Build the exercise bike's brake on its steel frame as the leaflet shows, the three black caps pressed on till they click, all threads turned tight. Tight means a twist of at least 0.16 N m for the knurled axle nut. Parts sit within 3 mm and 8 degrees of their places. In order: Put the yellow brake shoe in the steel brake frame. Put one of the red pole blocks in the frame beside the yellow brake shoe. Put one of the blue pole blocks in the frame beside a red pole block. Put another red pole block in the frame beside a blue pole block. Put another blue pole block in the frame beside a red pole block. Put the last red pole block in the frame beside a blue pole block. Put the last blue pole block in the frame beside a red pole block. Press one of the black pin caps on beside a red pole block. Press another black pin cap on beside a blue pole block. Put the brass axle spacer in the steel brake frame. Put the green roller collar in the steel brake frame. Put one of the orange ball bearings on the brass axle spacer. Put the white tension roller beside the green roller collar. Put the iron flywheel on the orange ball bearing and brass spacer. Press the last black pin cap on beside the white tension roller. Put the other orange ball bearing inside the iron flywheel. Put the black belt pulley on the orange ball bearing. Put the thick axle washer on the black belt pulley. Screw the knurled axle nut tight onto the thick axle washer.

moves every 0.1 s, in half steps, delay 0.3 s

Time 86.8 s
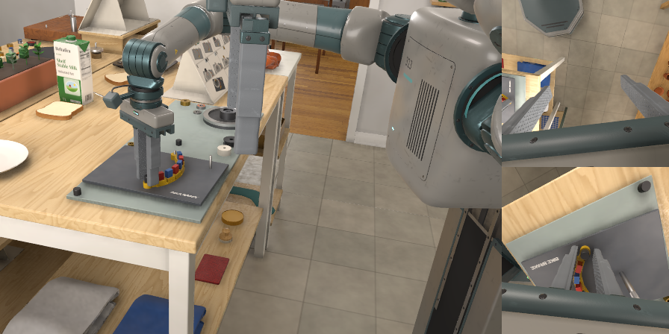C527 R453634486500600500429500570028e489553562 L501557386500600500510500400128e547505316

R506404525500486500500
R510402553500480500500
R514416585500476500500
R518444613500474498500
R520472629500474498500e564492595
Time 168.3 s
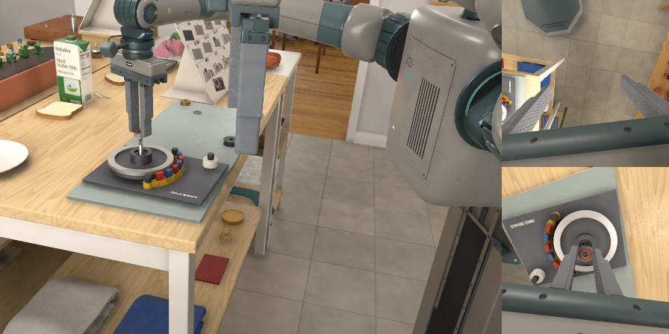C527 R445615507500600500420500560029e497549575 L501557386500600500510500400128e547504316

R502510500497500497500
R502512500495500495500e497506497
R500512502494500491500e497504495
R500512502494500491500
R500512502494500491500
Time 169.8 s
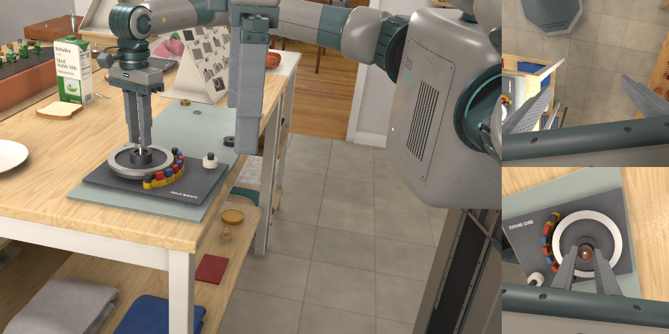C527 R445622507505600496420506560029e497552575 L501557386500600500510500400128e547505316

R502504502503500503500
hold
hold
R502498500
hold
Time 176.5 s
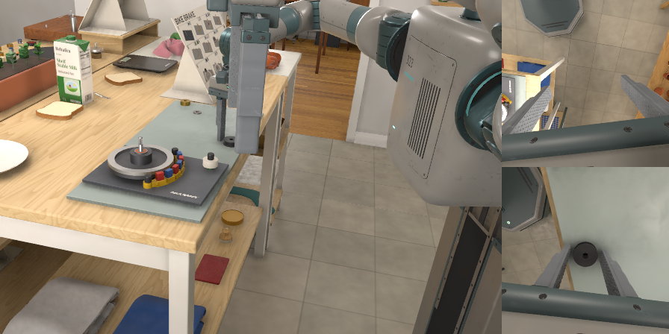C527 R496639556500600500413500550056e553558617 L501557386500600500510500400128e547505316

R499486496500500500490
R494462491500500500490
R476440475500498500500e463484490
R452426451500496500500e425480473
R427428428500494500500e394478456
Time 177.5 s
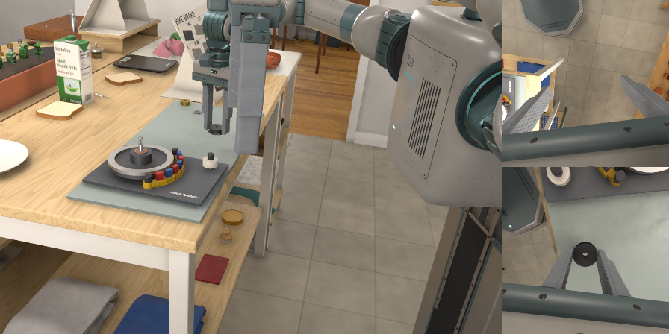C527 R486627547500600500412500547043e540555612 L501557386500600500510500400128e547505316

R400454399e387472404
R400454399500494502500
R401460401500494502500
R403468402498492502500
R416484416
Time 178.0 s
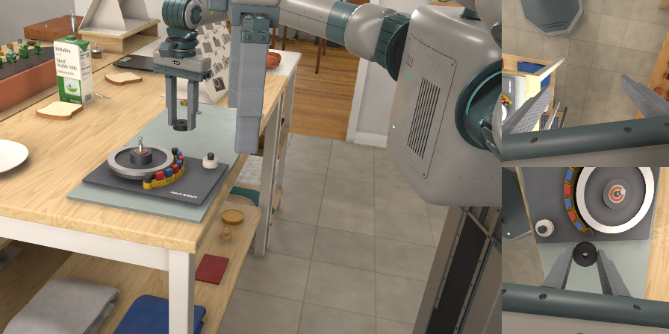C527 R464617525501600500409500542043e516550596 L501557386500600500510500400128e547504316

R437504436498494502500
R461516461
R482516481500498502500
hold
hold
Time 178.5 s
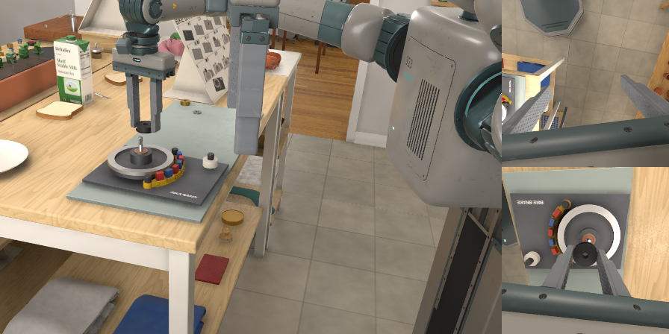C527 R446613508500600500408500538043e499547577 L501557386500600500510500400128e547505316

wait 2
R502500500
R500502500
R500506500
R502510500
R502512500500500498500
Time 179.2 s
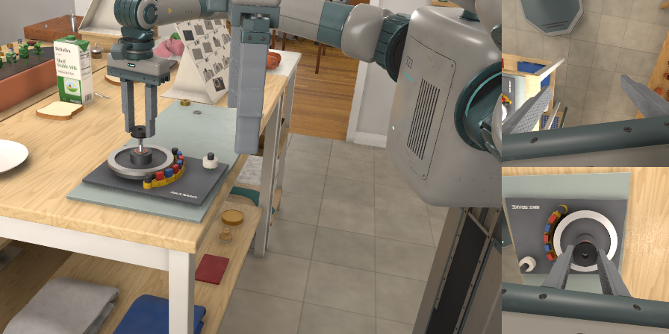C527 R445615507500600500407500538043e497548575 L501557386500600500510500400128e547505316

R502514502497500497500
R500514502496500493500
R500514500496500491500
R502512500496500491500
R500512500496500491500
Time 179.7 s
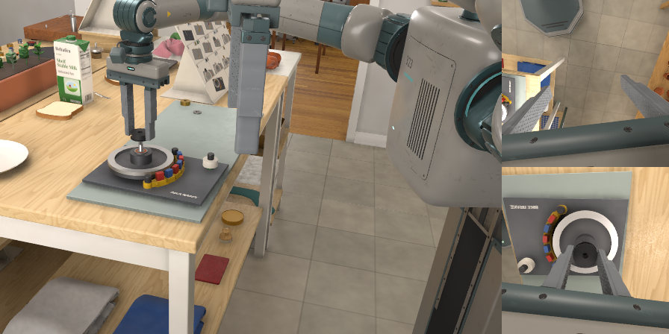C527 R445617507500600500407500538043e497549574 L501557386500600500510500400128e547505316

R500512500
R500510500497500497500
R500508500
R502506500500500502500
R504506499501500506500
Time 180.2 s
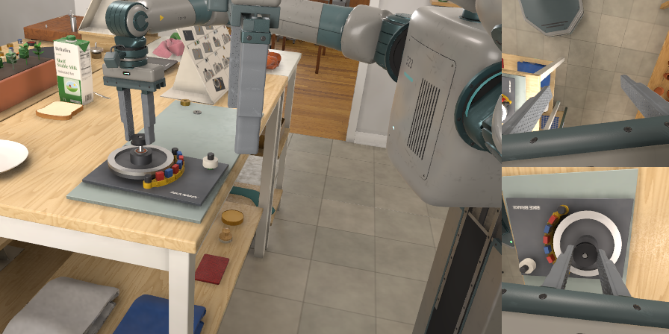C527 R445620507507600497408507538043e496552573 L501557386500600500510500400128e547505316

R504512499504500507500
R504512499504500507500
R502512500504500507500
R502512500502500508500
R502514500502500508500
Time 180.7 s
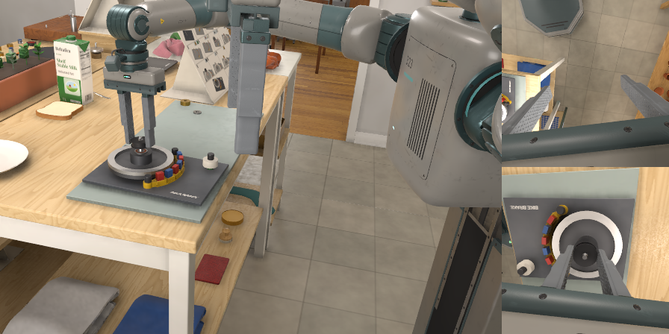C527 R445622507506600497408507538043e496552574 L501557386500600500510500400128e547505316

R502510500501500506500
hold
hold
R502500500
hold
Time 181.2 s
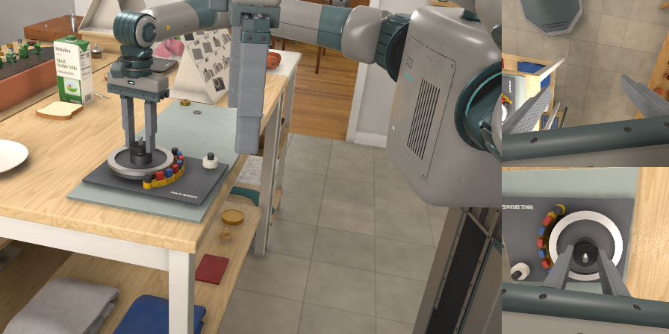C527 R445625507501600500407501538043e497553574 L501557386500600500510500400128e547505316

hold
R502500500500500500510
hold
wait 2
R502490502
R502464502
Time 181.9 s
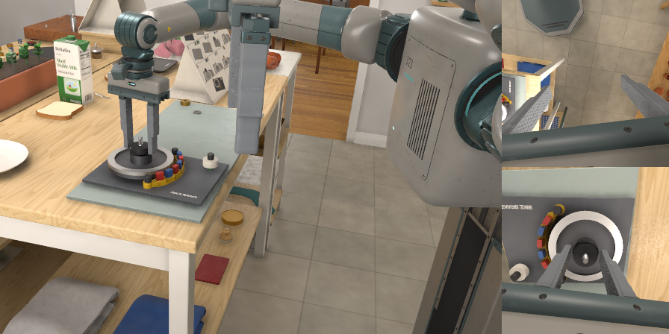C527 R445625507500600500407500538053e497553574 L501557386500600500510500400128e547505316

R505440511
R510424539500498500500
R518428574e537466549
R526454611500496500500e559480575
R531480632500496500500e575492588
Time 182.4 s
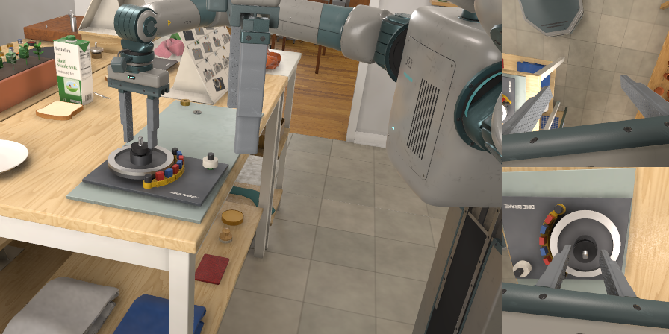C527 R445622507500600500407500538053e497552575 L501557386500600500510500400128e547505316

R536504646500494500500
R534512648
R534516648500494500500
R534516648
R536518648502494500500
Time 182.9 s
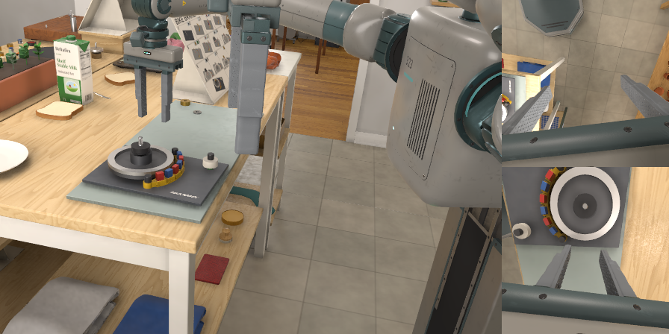C527 R449613527500600500407500536053e508548589 L501557386500600500510500400128e547505316

R536518648502494500500e585508559
R536518648
R536516648502496500500
R536516646502496500500
R536516646500494500500
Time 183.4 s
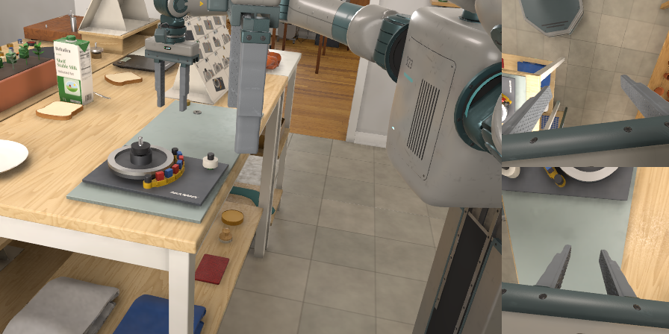C527 R455617557500600499405500532053e526552604 L501557386500600500510500400128e547505316

R534518646500494500500
R536522646
R535528640502496500500
R531536624502496500500
R524542593
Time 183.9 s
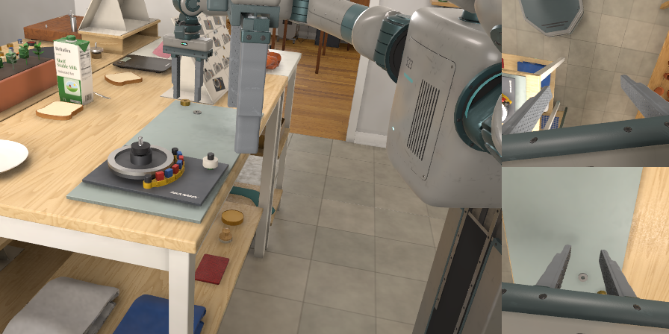C527 R462621586500600499404500529053e543554613 L501557386500600500510500400128e547505316

R515540560502496502500
R509528531502498502500
hold
hold
hold
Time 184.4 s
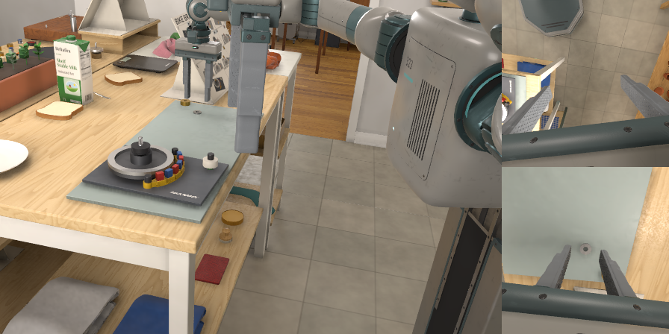C527 R467628609500600499403501526053e552556617 L501557386500600500510500400128e547505316

hold
R502512500500500500484
R502524500
R502536500e491502498
R502538498e491500498
R502538498
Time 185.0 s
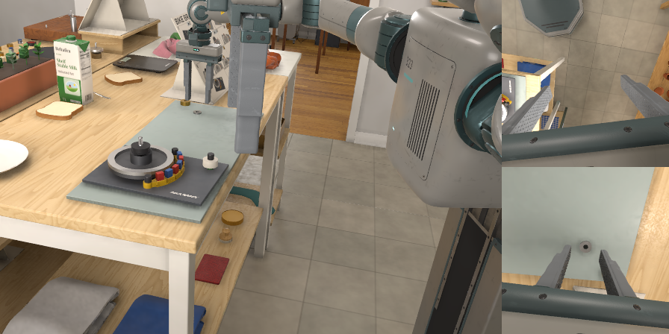C527 R467631611500600500403500526053e552557617 L501557386500600500510500400128e547505316

R502534498
R502522498
hold
hold
hold
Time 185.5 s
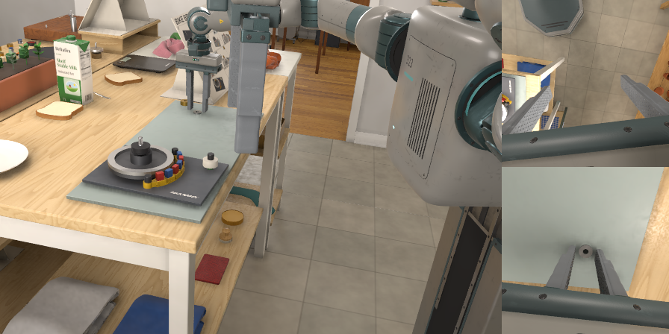C527 R467638611500600500403500526037e551557617 L501557386500600500510500400128e547505316

R502498498
hold
R502498500500500500463
hold
hold
hold
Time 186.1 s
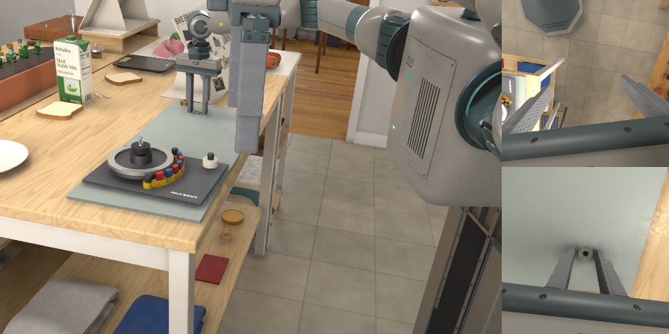C527 R467640611500600500403500526037e551557617 L501557386500600500510500400128e547505316

R501486494
R499462488
R494442462500496500500
R487432429500494500500
R479436394500490500500
R474446373500490500500
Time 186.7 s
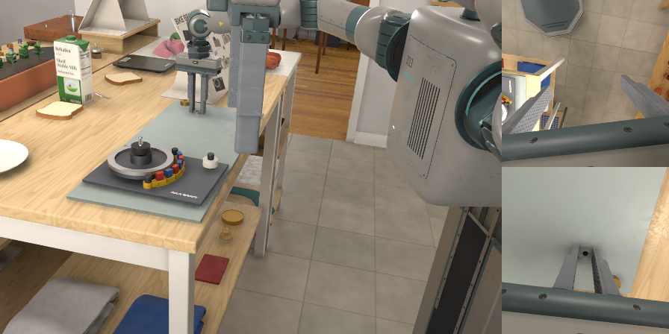C527 R467639610500600500403500526024e551557617 L501557386500600500510500400128e547505316

R474458362500490500500
R471464359500490500500e432488468
R471466359500490500500e427486465
R471466359500490500500e417486459
R473468358500490500500e418484454
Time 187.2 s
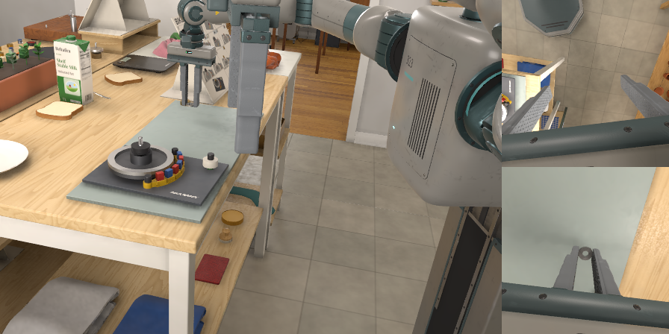C527 R463628594500600500402500521024e545555614 L501557386500600500510500400128e547505316

R473468357498490500500
R473468357498490500500
R471468357498490500500
R471468357500490500500
R471468357500490500500
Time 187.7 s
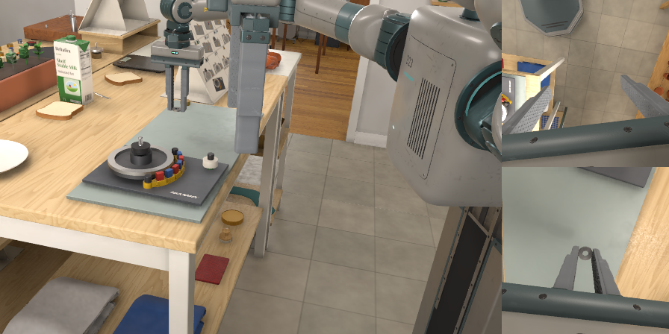C527 R457622564500600501401500513024e530552607 L501557386500600500510500400128e547505316

R471468357500490500500
R471468357500490500500e411482411
R474474360500490500500e417482410
R474484364500490500500e422482406
R478498382498492500500
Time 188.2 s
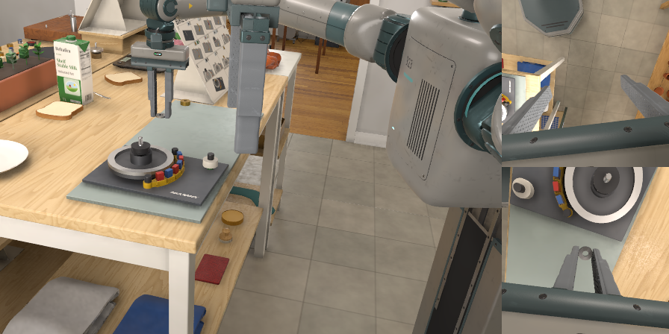C527 R451616538500600501400500507024e513550594 L501557386500600500510500400128e547505316

R483516414498494500500
R490520447
R496518474
hold
hold
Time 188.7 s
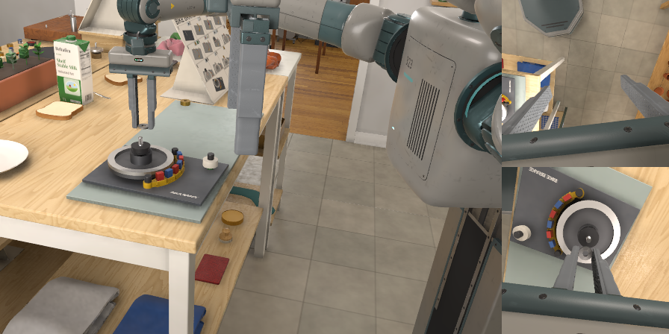C527 R445614511500600501400500501024e499547577 L501557385500600500510500400128e547505316

hold
hold
hold
R502502502
R502506502
R502510502
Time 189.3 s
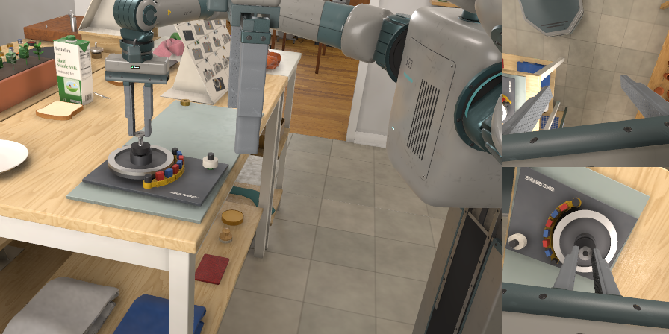C527 R444616507500600500400500500024e497548575 L501557386500600500510500400128e547505316

R502512500
R502514500502500498500
R502514500501500496500
R502514500501500494500
R500514500
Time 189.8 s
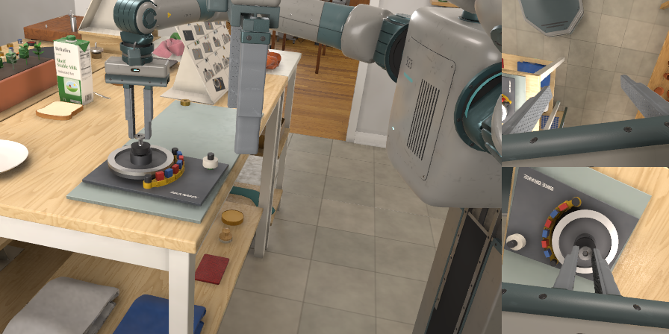C527 R444618507500600500400500500024e497549575 L501557386500600500510500400128e547505316

R500514500499500494500
R500512500
R500510500
R502508500
R504504501500500502500
